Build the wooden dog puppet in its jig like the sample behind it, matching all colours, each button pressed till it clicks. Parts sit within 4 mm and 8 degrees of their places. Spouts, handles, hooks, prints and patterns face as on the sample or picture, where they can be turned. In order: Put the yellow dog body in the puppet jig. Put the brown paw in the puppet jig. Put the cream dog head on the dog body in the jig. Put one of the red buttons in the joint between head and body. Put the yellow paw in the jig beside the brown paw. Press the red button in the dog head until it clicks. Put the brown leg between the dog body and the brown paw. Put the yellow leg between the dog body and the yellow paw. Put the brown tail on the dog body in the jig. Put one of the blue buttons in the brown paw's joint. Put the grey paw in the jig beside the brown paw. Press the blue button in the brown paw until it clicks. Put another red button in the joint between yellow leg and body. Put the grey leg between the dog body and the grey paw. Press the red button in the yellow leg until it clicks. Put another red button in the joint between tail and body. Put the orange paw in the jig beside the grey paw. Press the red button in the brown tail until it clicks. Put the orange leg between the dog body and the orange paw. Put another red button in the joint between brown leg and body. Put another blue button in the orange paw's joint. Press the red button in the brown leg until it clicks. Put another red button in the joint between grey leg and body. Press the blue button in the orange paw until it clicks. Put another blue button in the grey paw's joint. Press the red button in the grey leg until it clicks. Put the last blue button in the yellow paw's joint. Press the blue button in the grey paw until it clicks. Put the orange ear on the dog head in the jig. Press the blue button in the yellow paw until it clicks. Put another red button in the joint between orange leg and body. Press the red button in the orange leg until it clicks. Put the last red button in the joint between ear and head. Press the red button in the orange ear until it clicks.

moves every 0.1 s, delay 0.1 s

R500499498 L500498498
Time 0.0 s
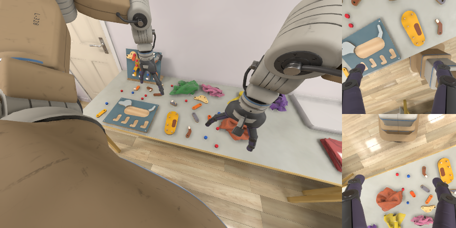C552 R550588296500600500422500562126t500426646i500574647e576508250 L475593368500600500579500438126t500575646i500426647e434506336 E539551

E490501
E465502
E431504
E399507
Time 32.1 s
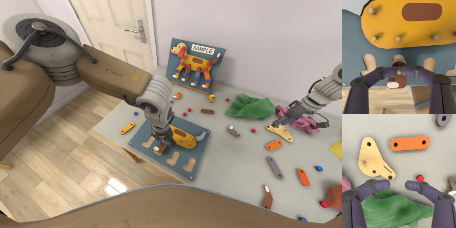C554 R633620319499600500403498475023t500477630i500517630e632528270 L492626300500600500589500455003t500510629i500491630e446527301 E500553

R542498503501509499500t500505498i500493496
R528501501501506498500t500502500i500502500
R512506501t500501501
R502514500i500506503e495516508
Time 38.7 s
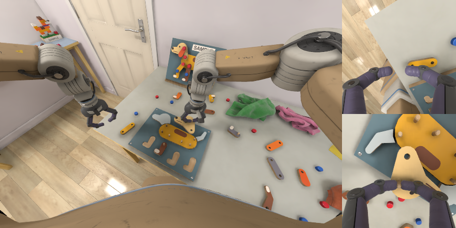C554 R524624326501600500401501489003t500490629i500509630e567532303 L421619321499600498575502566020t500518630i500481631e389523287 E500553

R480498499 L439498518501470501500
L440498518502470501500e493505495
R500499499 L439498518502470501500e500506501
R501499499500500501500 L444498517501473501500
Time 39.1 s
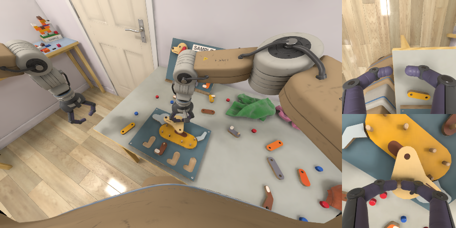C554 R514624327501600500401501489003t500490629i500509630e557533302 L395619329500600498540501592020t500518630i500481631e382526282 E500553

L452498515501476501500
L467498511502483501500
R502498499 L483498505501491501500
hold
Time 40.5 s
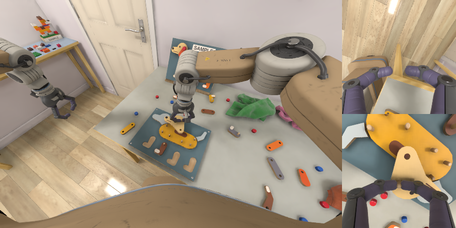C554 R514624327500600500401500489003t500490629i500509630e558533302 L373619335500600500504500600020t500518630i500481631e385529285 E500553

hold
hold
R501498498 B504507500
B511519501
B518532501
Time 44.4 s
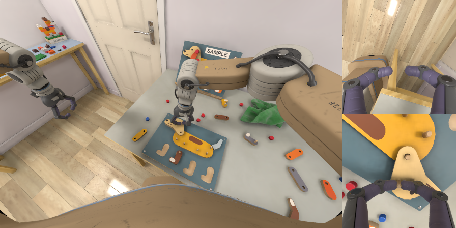C554 R515631327498600499401498486003t500490629i500509630e558538302 L373619335500600500504500600020t500518630i500481631e385529285 E500553

hold
hold
Rt500506497i500488493 L501498497
Rt500500501i500499500 L501497495
Rt500498500i500502500 L501497493
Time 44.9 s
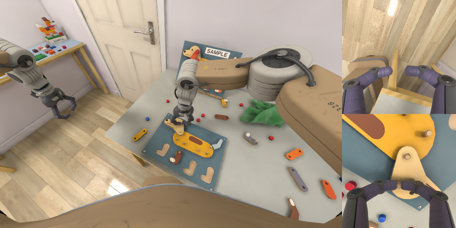C554 R515631327498600499401498486003t500490630i500509630e558539302 L373619335500600500504500600020t500518630i500481631e385529285 E500553

Rt500496500i500504500 L502497494501499500500
Rt500490500i500511500 L502497496
R502497499t500486502i500515500
R503492500t500491501i500510500 L501498498
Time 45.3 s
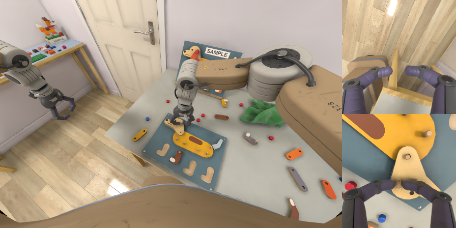C554 R515631327498600499401498486017t500482630i500516630e558539302 L374618334500600501503499600020t500518630i500481631e382529282 E500553

R505486503500501500500t500496500
R512484512500503499500t500500499
R521484522500505499500
R528489529501506499500
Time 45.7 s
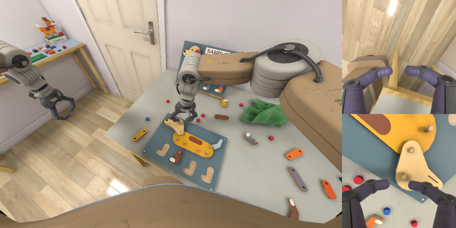C554 R518627331498600499401498489031t500476630i500524630e559536302 L374618334500600500503500600020t500518630i500481631e382529282 E500553

R529495530501507499500
R521498522501505499500
R512499512501503499500
R506499504
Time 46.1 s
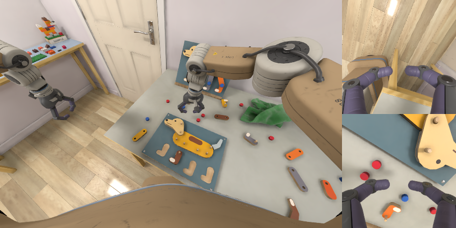C554 R527625342500600500400500497031t500476630i500524630e560535302 L373618334500600500503500600020t500518630i500481631e382529282 E500553

hold
hold
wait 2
R501499497
hold
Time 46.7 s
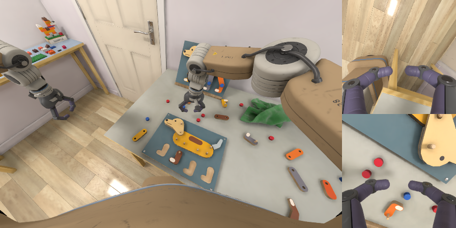C554 R528625343500600500400500498031t500476630i500524630e559536302 L373618334500600500503500600020t500518630i500481631e382529282 E500553

R501499497
hold
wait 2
B500499497
B499496487
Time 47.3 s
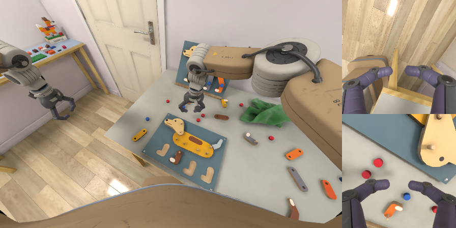C554 R528625343500600500400500498031t500476630i500524630e559536302 L373618334500600500503500600020t500518630i500481631e382529282 E500553

B498492473
B497487459
B496484446
B494480434
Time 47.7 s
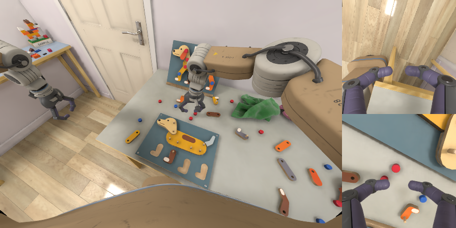C554 R528625343500600500400500498031t500476630i500524630e558536303 L374618334500600500503499600020t500518630i500481631e381528280 E500553

B494478427
B494477425
B493477424
B493477425
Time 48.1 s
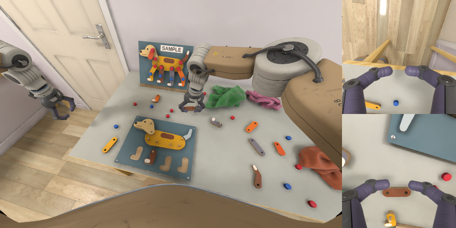C554 R528625343500600500400500498031t500476630i500524630e556536304 L374618333500600500503500600020t500518630i500481631e379528279 E500553

B494479430
B495481438
B496485449
L500499498500500500500 B497488462
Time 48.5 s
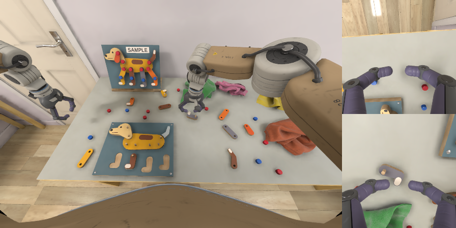C554 R527625343500600500400500498031t500476630i500524630e556536303 L373618333500600500503500600020t500518630i500481631e380529280 E500553

B498493478
B499497489
B501497489
B503493478
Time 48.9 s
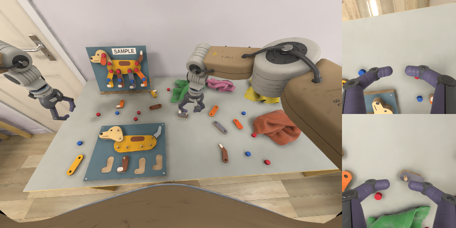C554 R527625343500600500400500497031t500476630i500524630e559536302 L373618333500600500503500600020t500518630i500481631e382529282 E500553

B504489464
B504485450
B505481438
B506478431
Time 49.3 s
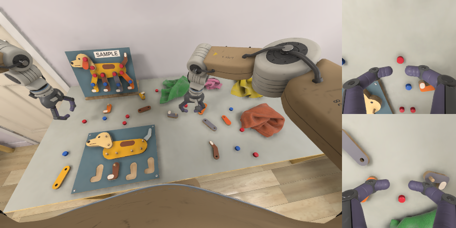C554 R528625343500600500400500498031t500476630i500524630e557536303 L374618334500600500503500600020t500518630i500481631e381529279 E500553

B507477425
B507476421
B506476424
B506478429
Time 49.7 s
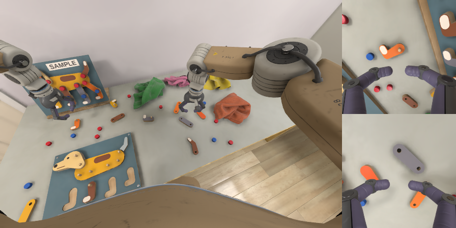C554 R528625343500600500400500498031t500476630i500524630e556536303 L373618333500600500503500600020t500518630i500481631e380529279 E500553

B505480435
B505483445
B504487458
B503491472
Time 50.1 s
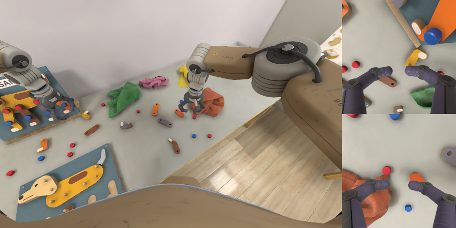C554 R527625343500600500400500498031t500476630i500524630e557536302 L373618333500600500503500600020t500518630i500481631e380529280 E500553

B501496486
L501498498
hold
hold
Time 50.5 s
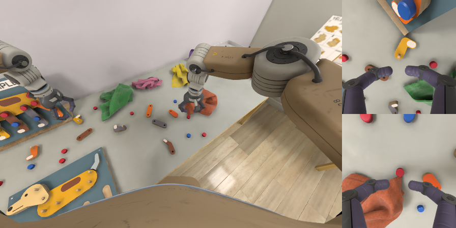C554 R527625343500600500400500497031t500476630i500524630e559536302 L373618333500600500503500600020t500518630i500481631e382529282 E500553

hold
hold
hold
hold
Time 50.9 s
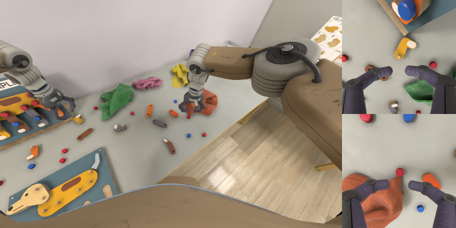C554 R528625343500600500400500498031t500476630i500524630e559536302 L373618334500600500503500600020t500518630i500481631e382529282 E500553

L501502498
L501508499
L500518500
L500525499
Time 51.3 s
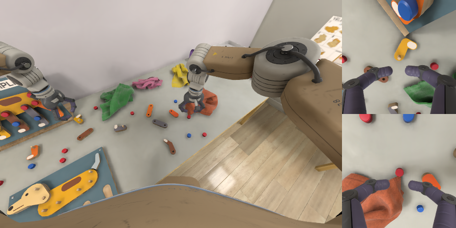C554 R528625343500600500400500498031t500476630i500524630e559536302 L373621334500600500503500600020t500518630i500481631e383530283 E500553

L499521499
L500513499
L501505498
hold
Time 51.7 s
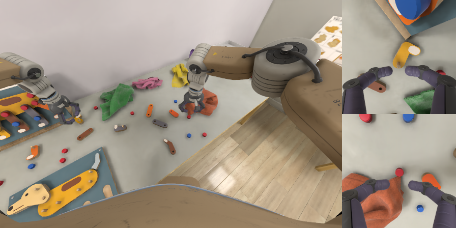C554 R528625343500600500400500498031t500476630i500524630e559536302 L373629334500600500503500600020t500518630i500481631e384535285 E500553

L501498498500499500500
hold
hold
hold
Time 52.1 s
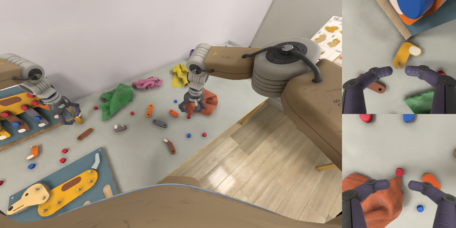C554 R528625343500600500400500498031t500476630i500524630e559536302 L373630334500600500503500600020t500518630i500481631e384536285 E500553

hold
L501497499
hold
hold
L502498498
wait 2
R501500498500499500500 L503499497
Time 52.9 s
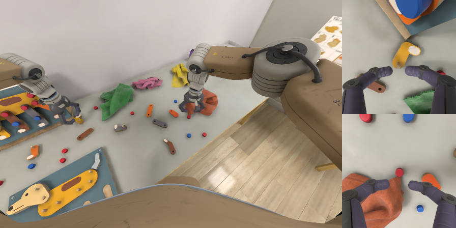C554 R528625343500600500400500498031t500476630i500524630e559536302 L373629334500600500503500600020t500518630i500481631e384536285 E500553

R501502498500498500500 L505501497
R500508499500497500500 L504505497
R500515499500496500500 L503509498
R500521499500496500500 L502511498
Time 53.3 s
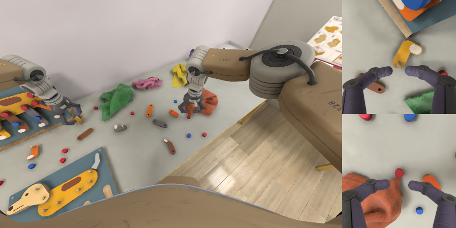C554 R527628343500600500400500494031t500476630i500524630e558537302 L374631334500600500503500600020t500518630i500481631e384536285 E500553

R501524499 L501510498
R501522498 L501507498
R501518498 L501503498
R501511497
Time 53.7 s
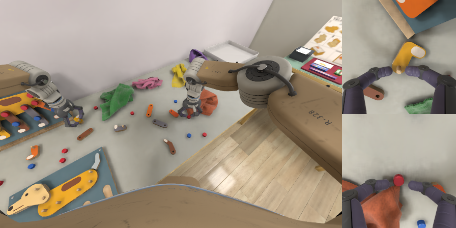C554 R527637343500600500400500492031t500476630i500524630e554544301 L374636334500600500503500600020t500518630i500481631e385539285 E500553

R502505497
R502501498
hold
hold
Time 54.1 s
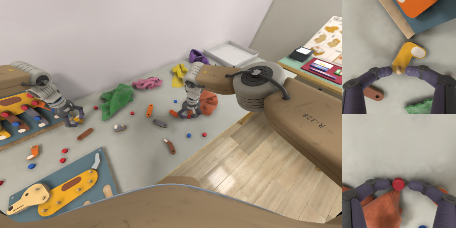C554 R527640344500600500400500492031t500476630i500523630e553547300 L374636334500600500503500600020t500518630i500481631e385540286 E500553

Ri500500501
Rt500506500i500495500 Lt500496501i500505500
Rt500504500i500496500
Rt500505498i500492497 Lt500496500i500505500
Rt500509495i500485492 Lt500497500i500505500
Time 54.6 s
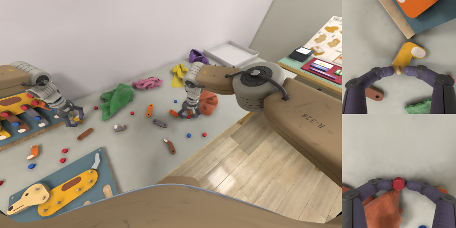C554 R527640344500600500400500492023t500480630i500520630e553547300 L374636334500600500503500600013t500515630i500485631e385540286 E500553

Rt500513493i500480489 Lt500497500i500505500
Ri500484492 Lt500497500i500505500
Rt500512495i500483492 Lt500496500i500506500
Rt500512494i500482490 Lt500499498i500504497
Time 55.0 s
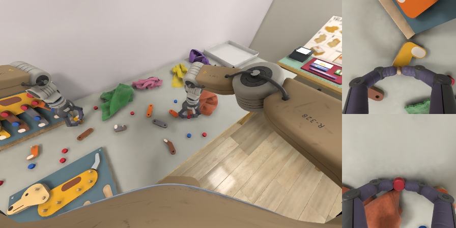C554 R527640344500600500400500492016t500483628i500516628e553547300 L374636334500600500503500600006t500512631i500490631e385540285 E500553

Rt500513494i500481490 Lt500494495i500512492
Ri500480489 Lt500489491i500518486
Lt500487491i500519486
Lt500487492i500520487
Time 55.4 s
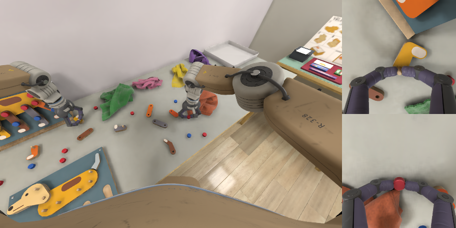C554 R527640344500600500400500492016t500484629i500516629e553547300 L374636334500600500503500600003t500511629i500491630e385540285 E500553

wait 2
Li500520486
hold
R502499497
hold
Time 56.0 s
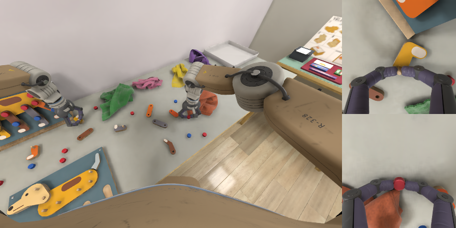C554 R527640344500600500400500492015t500484629i500516630e553547300 L374636334500600500503500600003t500511629i500491630e385540286 E500553

hold
R502492497 L501491498
R502482497 L503482497500498500500
R502468497 L509470495500494500500
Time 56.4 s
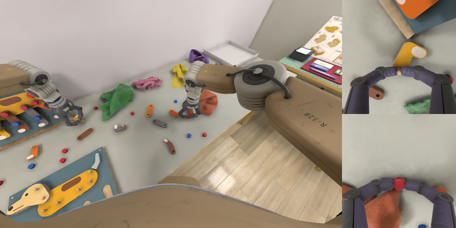C554 R527638343500600500400500492015t500484629i500516630e554546300 L374634334500600500502500600003t500511629i500491630e385539285 E500553

R501460494t500511494i500481489 L518464490500489500500
R497467488t500509495i500484491 L533471482500479500500
R492482479t500511494i500482490 L546485476500470500500
R486493469t500510495i500483491 L555494473500463500500
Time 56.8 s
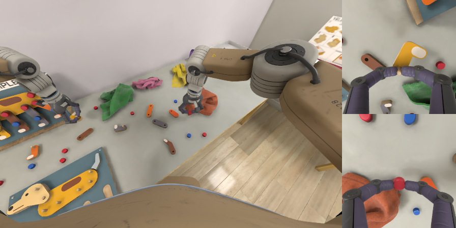C554 R526625341500600500400500492015t500484629i500516630e559537302 L383623329500600501480499598003t500511629i500491630e379532280 E500553

R482497461t500506497i500489494e505493500 L558498472499461500500e499502501
R479499456t500505497i500490495e499492500 L559499471499460499500e508497507
R477499454t500506497e495495499 L562499470499459499500e511496513
R479500457t500505497e490496498 L562499469500459499500e518493517
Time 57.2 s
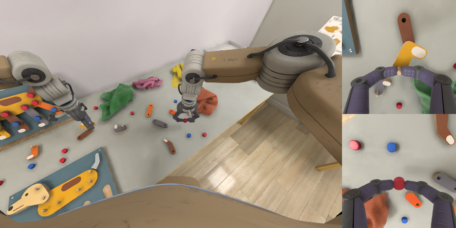C554 R518624325500600501400500492016t500484629i500516630e562533303 L406622318499600501432499573003t500511629i500491630e378531278 E500553

R482502463e488496498 L562500469499459499500e523496522
R488502475t500506497i500489494 L561500470499459499500e528498525
R494502486i500491495 L561500470499460499500e533502527
R498500494 L557499473499463499500e538497526
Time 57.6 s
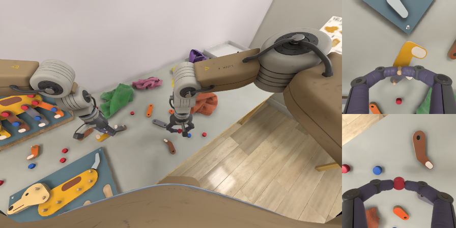C554 R511626313500600500400500492016t500484629i500516630e558532302 L431622307499600501403499525003t500511629i500491630e386529286 E500553

L550499475499467499500e539495523
L534499483499477499500
L519499489500487499500
L507500495
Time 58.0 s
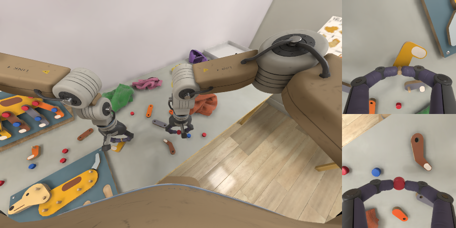C554 R510626312500600500400500492016t500484629i500516630e557532302 L447623299499600500401500485003t500511629i500491630e401529295 E500553

hold
R501499499 L501499499499500500500
hold
hold
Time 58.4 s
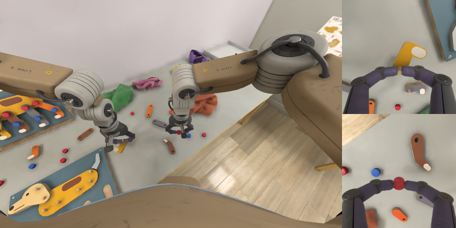C554 R511626312500600500400500492016t500484629i500516630e557532302 L449623298500600500402500483003t500511629i500491630e402529296 E500553

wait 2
R500499499
R500499500
hold
L501499500
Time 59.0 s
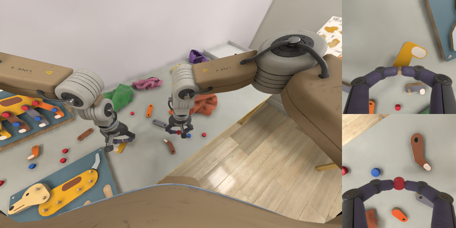C554 R510627312500600500400500492016t500484629i500516630e557533302 L449623298500600500401500483003t500511629i500491630e402529296 E500553

hold
hold
B499501503
B497505514
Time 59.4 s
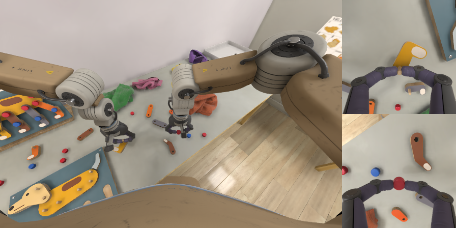C554 R510627312500600500400500492016t500484629i500516630e557533302 L449623299500600500401500483003t500511629i500491630e402529296 E500553

B493511529
B489517545
B486521558
L498499498 B484524567
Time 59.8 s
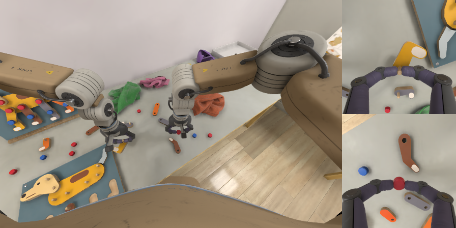C554 R510627312500600500400500492016t500484629i500516630e556533301 L448623298499600500401499483003t500511629i500491630e401529295 E500553

B482526573
B481527576
B482526574
Rt500505498i500490495 B484525568
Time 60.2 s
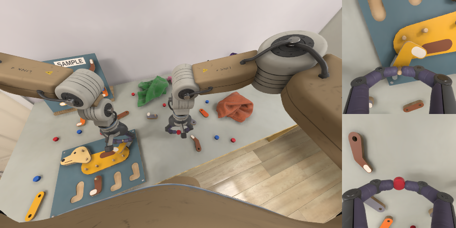C554 R510627312500600500400500492016t500484629i500516630e557533302 L449623298500600500401500483003t500511629i500491630e402529296 E500553

B485522561
B488518548
B492512534
L502498499 B496507518
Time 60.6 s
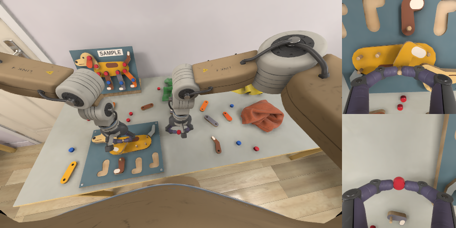C554 R511627312500600500400500492016t500483630i500516630e558533302 L449623299500600500401500483003t500511629i500491630e403529296 E500553

R502499500 B499504510
B502507516
B504513531
B505520547
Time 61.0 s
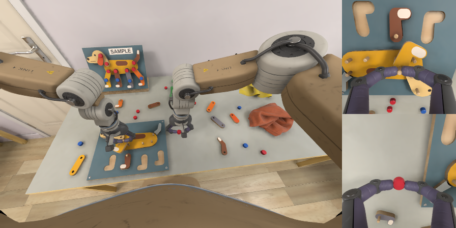C554 R510627313500600500400500492016t500483630i500516630e557533302 L448623299500600500401500483003t500511629i500491630e402529296 E500553

B506525559
B507529569
B507531574
B507532576
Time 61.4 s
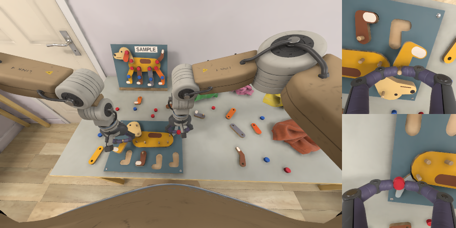C554 R510627312500600500400500492016t500483630i500516630e557533302 L448623299500600500401500483003t500511629i500491630e402529296 E500553

B507531573
B507529567
B506525557
B504519545
